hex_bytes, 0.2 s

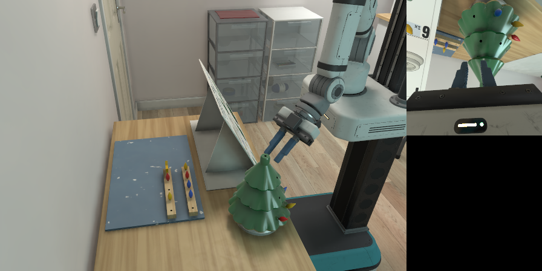R 186 519 686, -61 68 -40, 64 14 -75, 24. Base. Camera 1494, 0 56 83, 100 0 0

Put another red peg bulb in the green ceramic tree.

5FF6E980D77088C7ACC8F800800800
